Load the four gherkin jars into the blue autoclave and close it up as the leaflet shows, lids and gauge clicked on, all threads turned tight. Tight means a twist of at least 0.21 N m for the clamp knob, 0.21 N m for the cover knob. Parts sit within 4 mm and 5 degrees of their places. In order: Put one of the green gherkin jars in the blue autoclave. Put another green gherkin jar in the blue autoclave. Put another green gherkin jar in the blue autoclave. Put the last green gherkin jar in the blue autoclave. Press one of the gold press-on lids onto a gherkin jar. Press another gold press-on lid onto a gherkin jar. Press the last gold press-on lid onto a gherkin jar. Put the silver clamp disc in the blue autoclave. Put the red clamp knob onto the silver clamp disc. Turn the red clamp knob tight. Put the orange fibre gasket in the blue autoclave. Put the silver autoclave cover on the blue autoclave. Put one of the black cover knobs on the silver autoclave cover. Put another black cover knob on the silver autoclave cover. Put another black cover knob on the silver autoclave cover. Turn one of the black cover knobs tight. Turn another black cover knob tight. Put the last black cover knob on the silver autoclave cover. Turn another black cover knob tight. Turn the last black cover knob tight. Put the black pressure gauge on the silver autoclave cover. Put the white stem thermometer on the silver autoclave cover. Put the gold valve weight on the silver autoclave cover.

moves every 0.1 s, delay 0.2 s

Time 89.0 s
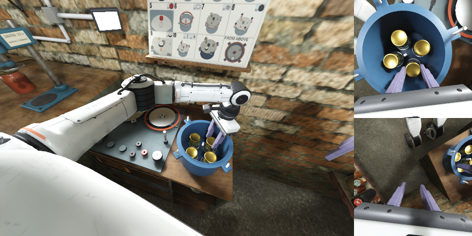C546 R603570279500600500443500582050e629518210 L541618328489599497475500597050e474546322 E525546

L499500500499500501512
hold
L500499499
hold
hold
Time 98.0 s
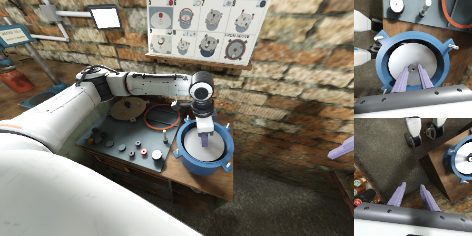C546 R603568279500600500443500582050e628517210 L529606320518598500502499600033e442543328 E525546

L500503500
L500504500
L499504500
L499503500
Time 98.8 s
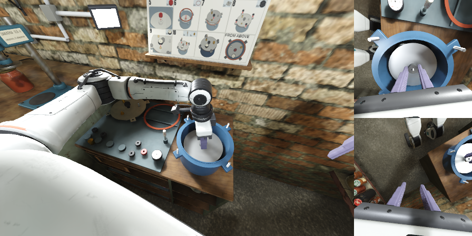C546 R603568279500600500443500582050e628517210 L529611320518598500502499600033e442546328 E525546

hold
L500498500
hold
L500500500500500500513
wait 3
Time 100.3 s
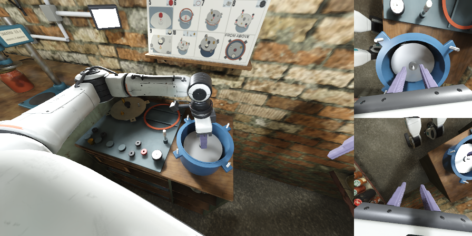C546 R603568279500600500443500582050e628517210 L525602320517599501500499600046e438542328 E525546

L435486501499490505500
L431495501499489506500
L430502501499489506500
L431509501498489506500
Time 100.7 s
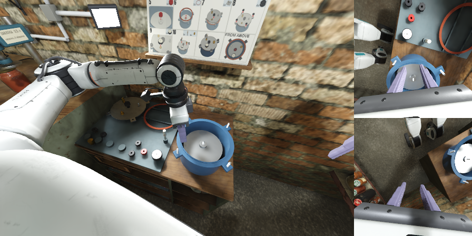C546 R603568279500600500443500582050e628517210 L498594321511599502485499599046e416536324 E525546

L433516501498489506500
L439528501498490505500
L447539500498491505500
L463548500499494504500
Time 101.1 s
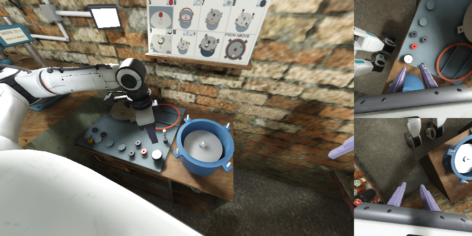C546 R603568279500600500443500582050e628517210 L470602321504600501470500595046e393537310 E525546

L480552500500497502500
L492542500e499505498
L497528500e502504501
L500515501e503503502
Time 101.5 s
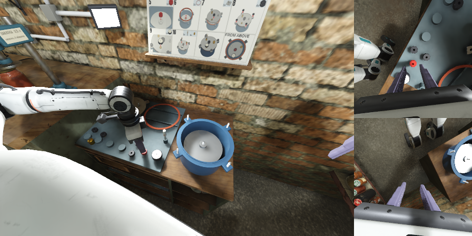C546 R603568279500600500443500582050e628517210 L459620321501600500464500593046e387540304 E525546

L500508500
hold
hold
hold
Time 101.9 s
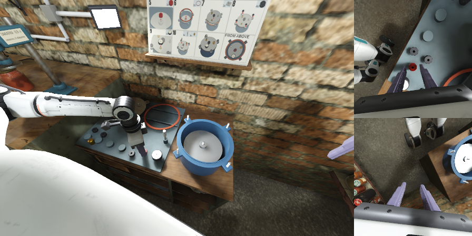C546 R603568279500600500443500582050e628517210 L459627321501600500464500593046e388542304 E525546

Re501496499 L501507500500499500500e504498503
L501514500
L501515500
L500511500
L500505500500500500500
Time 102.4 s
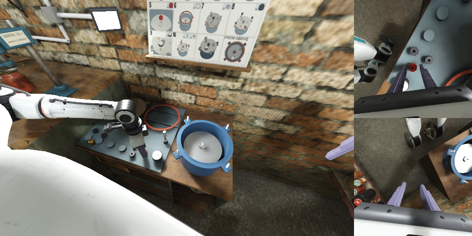C546 R603570279500600500443500582050e628518210 L459632321500600500463500593046e389544305 E525546

L500503500
hold
hold
hold
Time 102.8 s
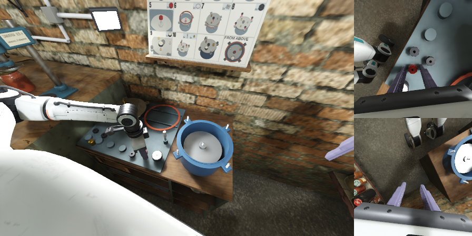C546 R603570279500600500443500582050e628518210 L460635321500600500463500593046e389545306 E525546

hold
hold
L500500500500500500470
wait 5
L500492500
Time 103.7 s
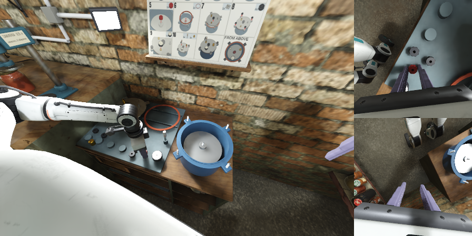C546 R603570279500600500443500582050e628517210 L460635321500600500463500593029e389545305 E525546

L500478500
L504461500500497500500
L509447500499493501500
L520444500499485501500
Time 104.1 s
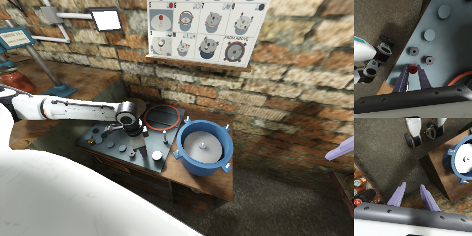C546 R603570279500600500443500582050e628517210 L460628321501600500463500593029e388542305 E525546

L534448500499475500500
L546456500500466500500e540493533
L553465499500460501500e551493536
L557474499499458500500e558491533
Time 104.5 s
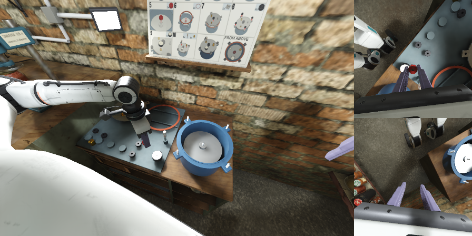C546 R603570279500600500443500582050e628517210 L471605321500600500438500578029e399539314 E525546

L558480499499457500500e558493526
L557484499500456500500e557496520
L557489499501456499500e557495514
L557496500501456499500e555496509
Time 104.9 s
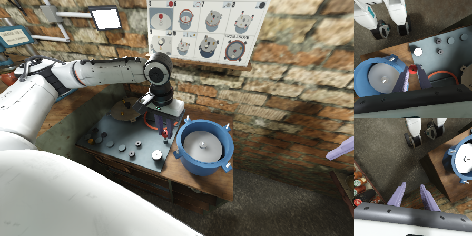C546 R603570279500600500443500582050e628517210 L495594321499600499404499526029e424536326 E525546

L557498500500456499500
L551508500500461499500
L541521500501469499500
L527529500501479499500
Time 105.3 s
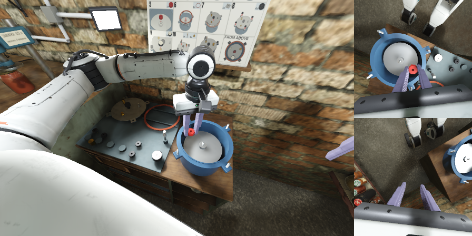C546 R603569279500600500443500582050e628517210 L520592320499600499407499463029e448534329 E525546

L512526501
L502519501500497499500
L499511500
L500505500
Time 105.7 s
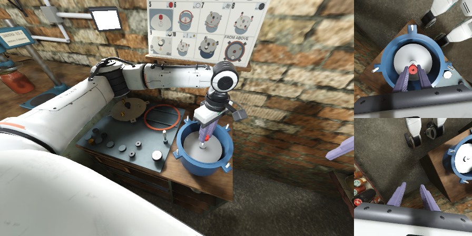C546 R603569279500600500443500582050e628517210 L529602320499600500419499441029e455539328 E525546

hold
hold
hold
L499501500
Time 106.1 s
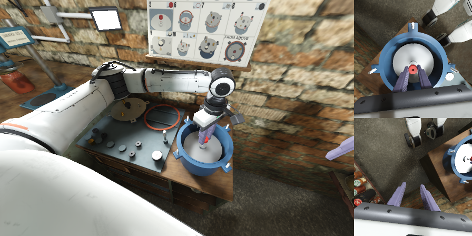C546 R603569279500600500443500582050e628517210 L529604320500600499420499440029e455540328 E525546

L499503500501501500500
L499505500
L499505500
L500505501500500499500
L500506501
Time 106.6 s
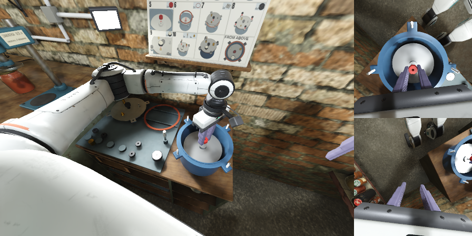C546 R603569279500600500443500582050e628517210 L529606320500600500419500441029e454541328 E525546

L500506500
L500506500
L500506500
L500505500
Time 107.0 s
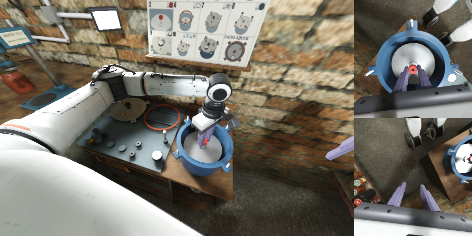C546 R603569279500600500443500582050e628517210 L529608321501600500419501441029e454542328 E525546

L500503500
hold
hold
L500501501500524500500e501496500
L500501501500549500500
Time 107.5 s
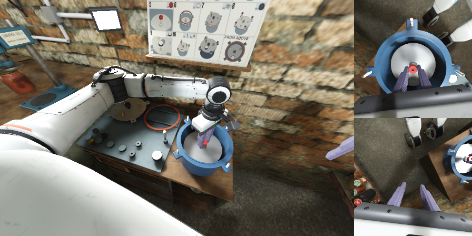C546 R603569279500600500443500582050e628517210 L529609321501600500419501441029e454543327 E525546

L500501501501558500500
L500501501501558500500
L500501501501558500500e500495501
L500501501501558500500
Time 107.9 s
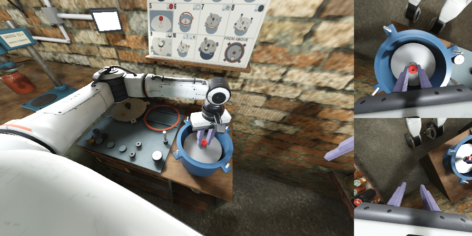C546 R603570279500600500443500582050e628518210 L529610321500600500400500505029e454543328 E525546

L499501501501559500500
L499501501501559500500e501497500
L499501501501558500500
L499501501501558500500
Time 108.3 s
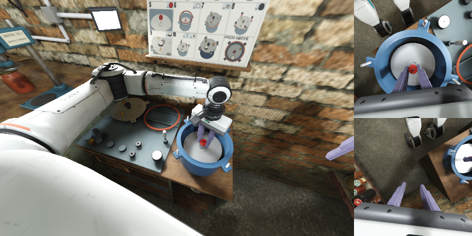C546 R603569279500600500443500582050e628517210 L529610320500600500440500580029e454540328 E525546

L499501501501559500500e501497500
L499501501501559500500
L499501501501558500500
L499501501501558500500e499495501
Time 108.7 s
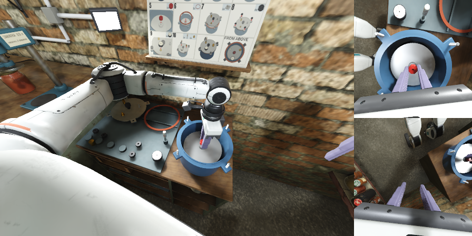C546 R603570279500600500443500582050e628518210 L529611320501600500523500597029e454540328 E525546

L499501502501558500500
L499501502501559500500
L499501502502559500500
L499501502502558500500e499498500
